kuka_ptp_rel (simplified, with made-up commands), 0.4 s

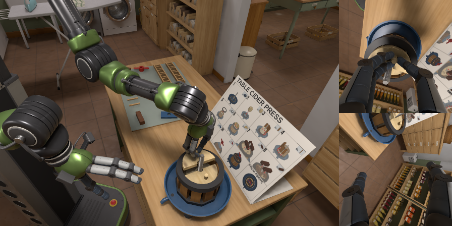R joints -8 -17 133 0 -106 0, 458 -171 295, 76 10 -64, 63 9 77, 126, tips 0 -75 146, 12 74 147, -12 74 147. L joints -22 26 71 -35 -87 -104, 618 58 196, -2 -7 -100, 58 81 -7, 3, tips 0 11 145, 12 -11 146, -12 -8 147. Torso joints 822. Base. Camera 639 -407 773, -18 72 -67, 97 25 1

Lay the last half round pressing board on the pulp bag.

L: PTP_REL {A1 0.06, A2 -0.11, A3 -2.76, A4 -0.01, A5 2.19, A6 1.93}
L: GRIP(0.0)
